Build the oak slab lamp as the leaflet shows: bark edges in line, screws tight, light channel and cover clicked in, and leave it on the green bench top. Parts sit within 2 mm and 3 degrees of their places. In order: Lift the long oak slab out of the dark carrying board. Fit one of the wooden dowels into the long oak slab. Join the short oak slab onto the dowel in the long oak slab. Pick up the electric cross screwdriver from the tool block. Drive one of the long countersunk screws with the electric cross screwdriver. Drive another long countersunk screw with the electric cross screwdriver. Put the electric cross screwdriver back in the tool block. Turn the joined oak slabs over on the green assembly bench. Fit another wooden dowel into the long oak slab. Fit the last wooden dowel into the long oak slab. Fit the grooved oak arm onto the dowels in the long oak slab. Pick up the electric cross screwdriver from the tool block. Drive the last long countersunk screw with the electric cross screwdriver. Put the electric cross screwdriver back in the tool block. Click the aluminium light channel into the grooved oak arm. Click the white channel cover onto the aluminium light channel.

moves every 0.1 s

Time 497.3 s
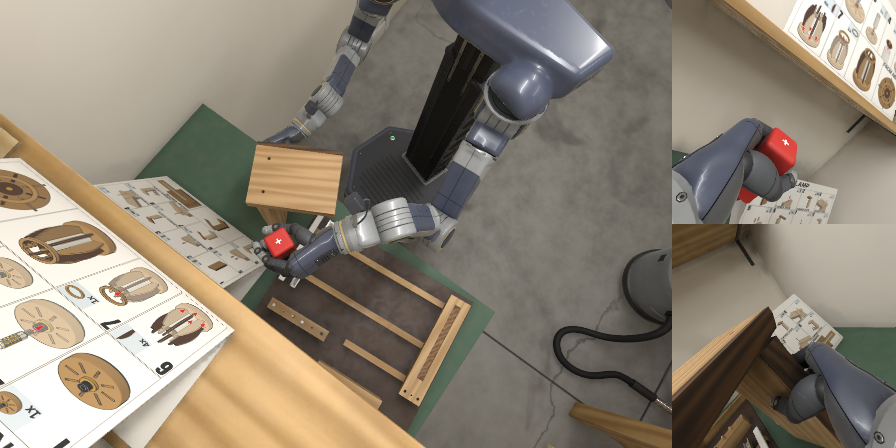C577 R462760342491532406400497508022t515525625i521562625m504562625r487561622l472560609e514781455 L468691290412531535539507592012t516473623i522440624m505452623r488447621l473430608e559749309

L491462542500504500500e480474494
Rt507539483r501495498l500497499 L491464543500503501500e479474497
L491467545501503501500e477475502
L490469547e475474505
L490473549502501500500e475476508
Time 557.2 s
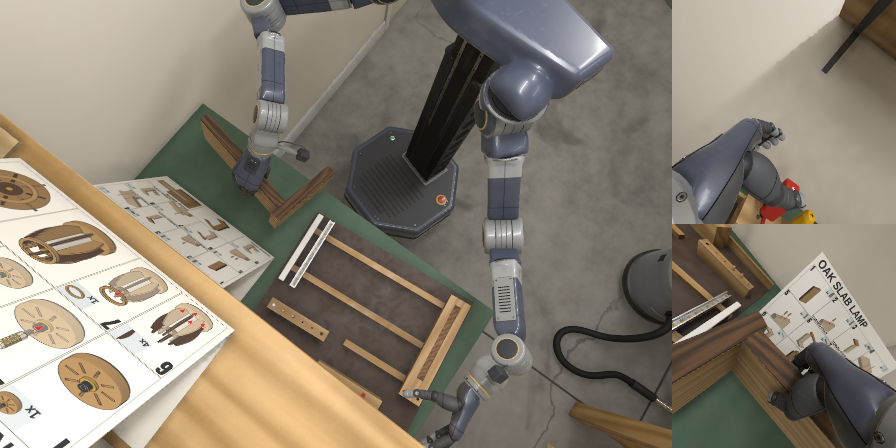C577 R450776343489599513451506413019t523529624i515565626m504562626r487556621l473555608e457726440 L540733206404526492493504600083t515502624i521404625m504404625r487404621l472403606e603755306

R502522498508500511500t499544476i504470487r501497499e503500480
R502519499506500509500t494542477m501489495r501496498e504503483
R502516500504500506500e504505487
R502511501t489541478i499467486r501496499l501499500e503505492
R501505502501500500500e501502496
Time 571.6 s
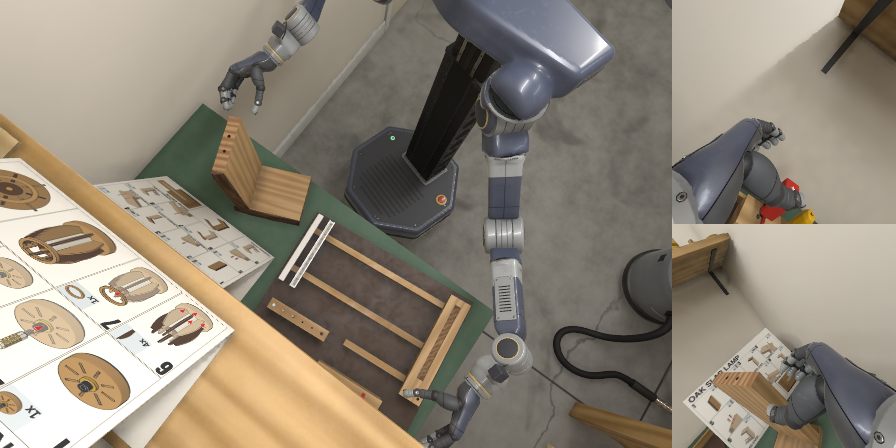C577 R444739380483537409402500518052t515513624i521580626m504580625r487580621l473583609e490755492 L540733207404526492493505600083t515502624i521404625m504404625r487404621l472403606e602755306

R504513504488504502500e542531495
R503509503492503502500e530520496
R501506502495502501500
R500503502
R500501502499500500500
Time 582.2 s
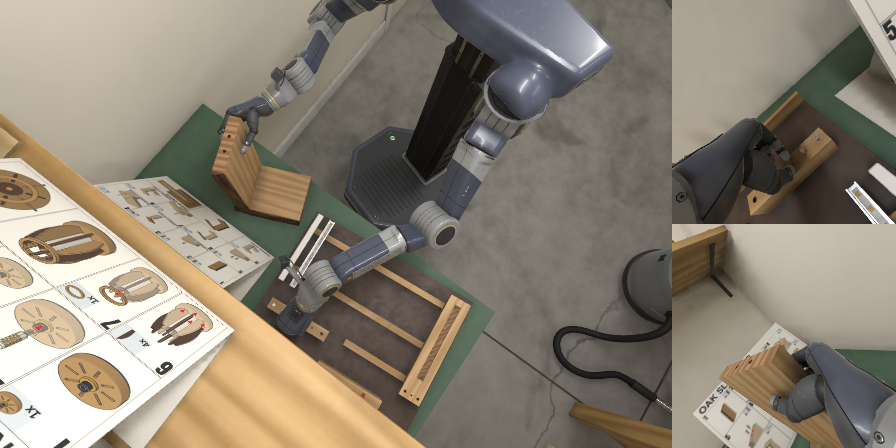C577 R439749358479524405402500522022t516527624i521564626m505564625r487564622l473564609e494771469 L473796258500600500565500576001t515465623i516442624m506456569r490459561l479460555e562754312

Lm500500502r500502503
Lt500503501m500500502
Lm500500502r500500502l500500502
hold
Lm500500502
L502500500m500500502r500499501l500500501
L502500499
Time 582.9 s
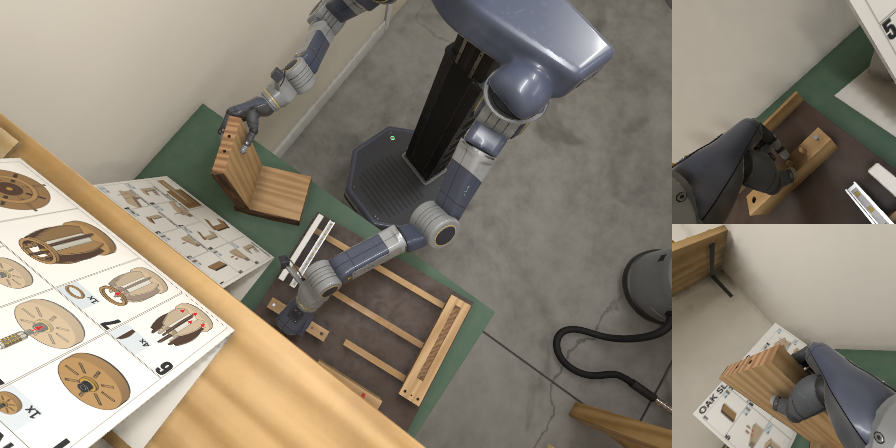C577 R439749358479524405402500522022t516527624i521564626m505564625r487564622l473564609e494771469 L473797258500600499565500576006t515468625i515439625m507456573r490460566l479461559e562754312

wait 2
Ri499484495m499494498r501494498l501498500
hold
L501499501501500500500
L501498502501499500500
L501498503
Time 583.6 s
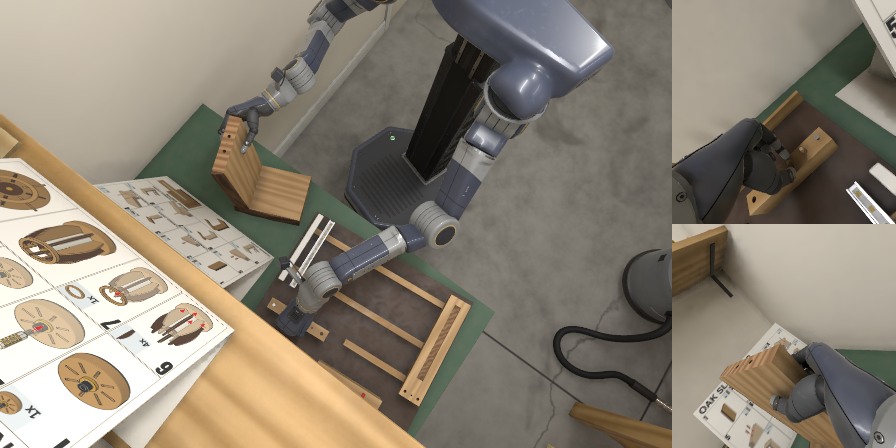C577 R439749358479524405402500522022t515527624i520564626m503564625r488564622l473564609e494771469 L473797258500600500565499576006t515468625i515439625m507456574r490460566l478461560e561754312

hold
L501499501
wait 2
Lt500494500i500504500
hold
Lt500494500i500505500
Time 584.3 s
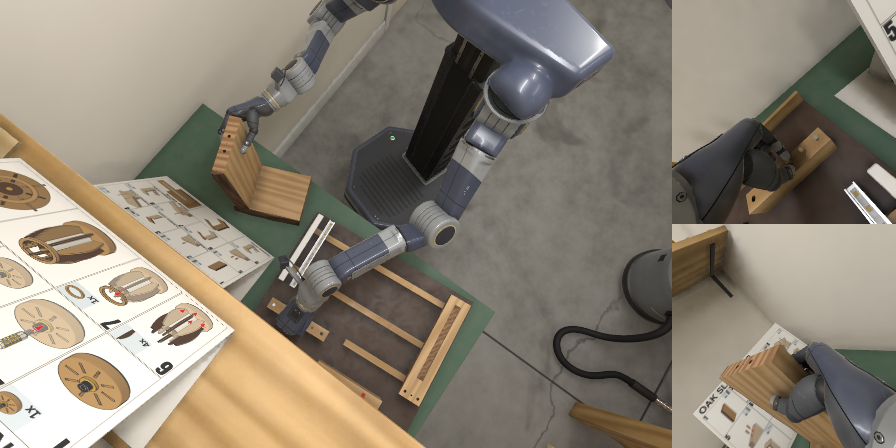C577 R439749358479524405402500522022t515527624i520564626m503564625r488564622l473564609e494771469 L473797258500600500565499576000t515464625i516442625m507456574r490460566l478461560e561754312

Lt500495500i500505500
Lt500498500i500502500
Lt501495498i501504498m500500499r500500499l501500499
Lm500500497r500500497l501500498
Rm501494498l500498499 Lt501493498i501507498l500500497
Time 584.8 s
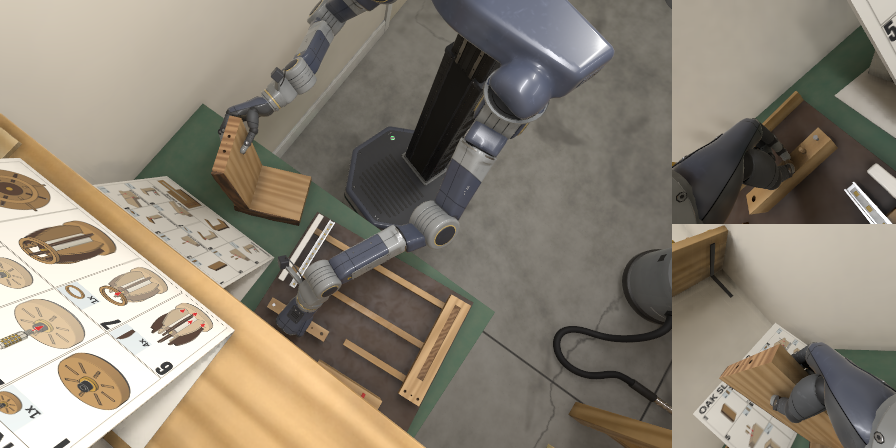C577 R439749358479524405402500522022t515527624i520564626m503564625r488564622l473564609e494771469 L473796258500600500565500576000t515462624i516443625m507456573r490460564l479461558e561754312

Lm500500497r500500497
Lt500494499m500500497r500500497l500500498
hold
L501498500
L501496500
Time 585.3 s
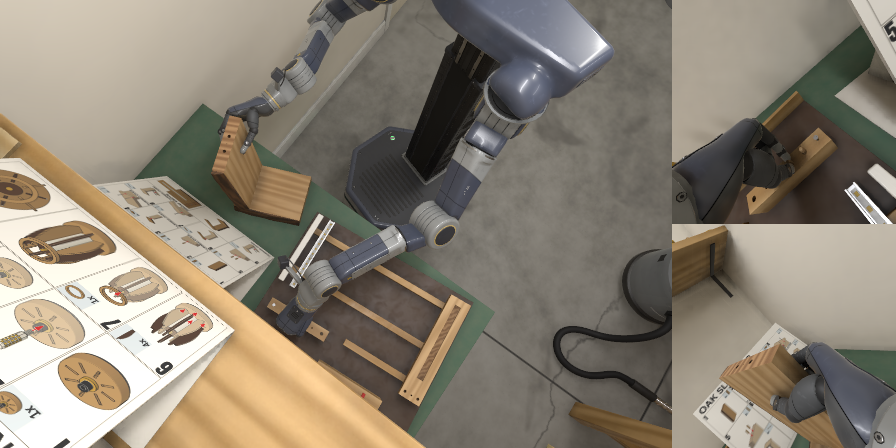C577 R439749358479524405402500522023t516527624i520564626m504565625r488564622l473564609e494771469 L473796258500600500565499576000t515462625i516444626m507456569r491460561l479461556e561754312

L501494501
L501494501
L502495500
hold
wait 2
L501498501
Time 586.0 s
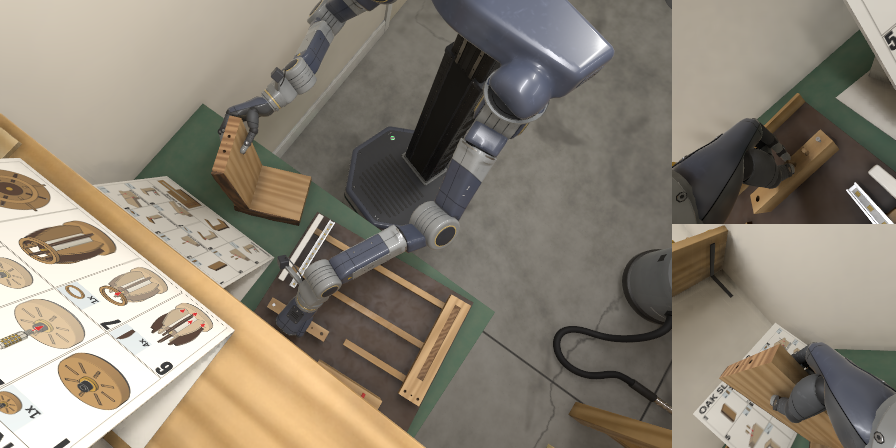C577 R439749358479524405402500522023t516527624i520564626m504565625r488564622l473564609e494771469 L473794258500600500565500576000t515462625i516444626m507456569r491460561l479461556e561753311

L501496501
L501494501
L501492501
L501489502
L500486505500501500500
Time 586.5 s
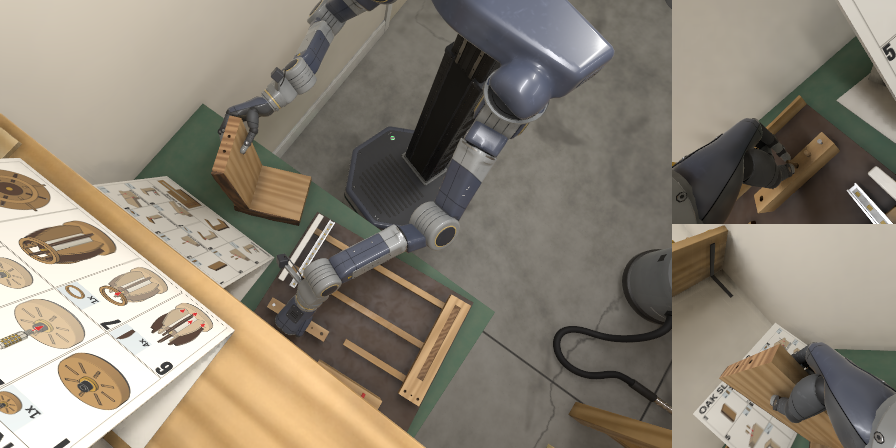C577 R439749358479524405402500522023t516527624i520564626m504565625r488564622l473564609e494771469 L473791258500600500565500576000t515462625i516444626m507456569r491460561l479461556e561753311

L498482512500502501500
L496478519501503501500e499496497
L493473528501504500500
L490468534501504500500
L487466537502505501500
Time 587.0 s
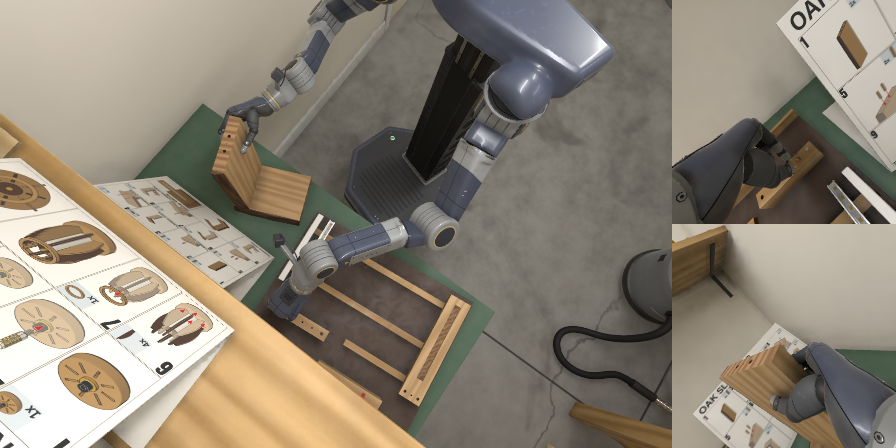C577 R439749358479524405402500522022t516527624i520564626m504565625r488564622l473564609e494771469 L469778270499600501569500572000t515462625i516444626m507456569r491460561l479461556e560751311

L485465536502505501500
L482464535502504500500
Rt502528490i500484495 L479462533502503500500
L477462531502503500500
L476462529
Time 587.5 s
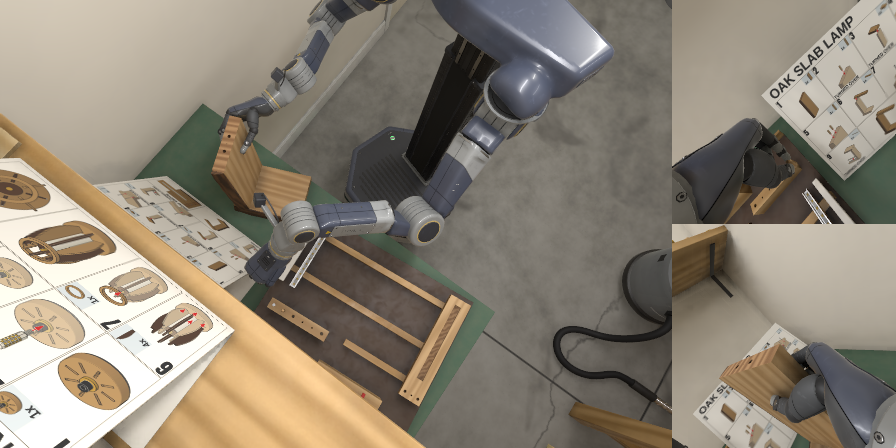C577 R439749358479524405402500522023t516527624i521564626m504564625r488564622l473564609e494771469 L458759288498600505574498567000t515462625i516444626m507456569r491460561l479461556e549743312

L474462527501502500500e473468506
L473462527
L474463528501500501500
L475463530
L478464532
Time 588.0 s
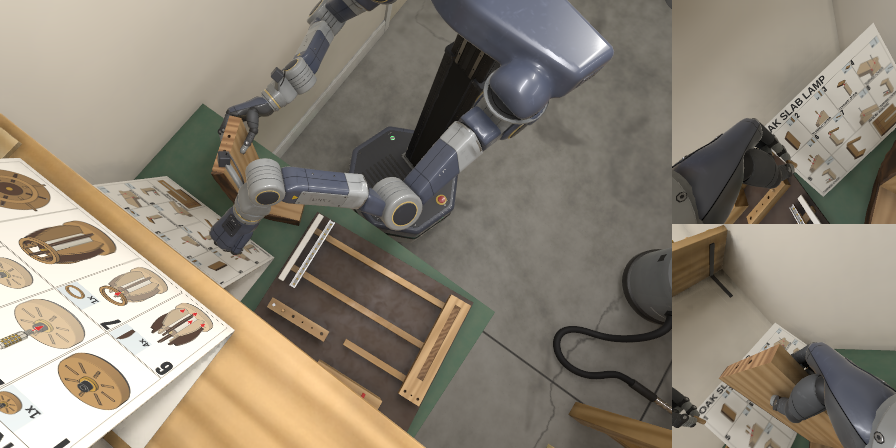C577 R439749358479524405402500522023t516527624i521564626m504564625r488564622l473564609e494771469 L443739304498600506575497566000t515462625i516444626m507456569r491460561l479461556e533725318

L482465535500499500500
L486467539499499500500
L491470542498498500500
L497473545498498499500t502493498i501506499m500500499r499499499l500499499
L501476547498498499500
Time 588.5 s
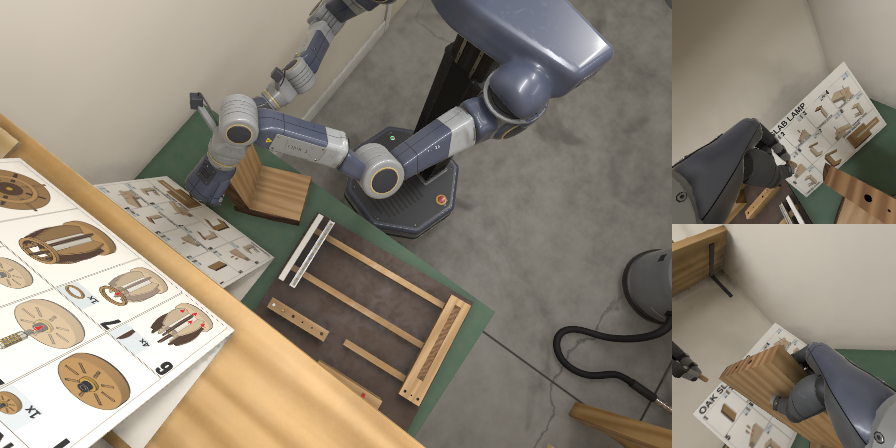C577 R439749358479524405402500522023t516527624i521564626m504564625r488564622l473564609e494771469 L435722325499600504573498568000t515462625i516443626m507456569r490459561l479460555e523711331

L505481547497499500500
L508486544497499500500
L508493537e495494514
L507500528499499499500e497498510
L505508516
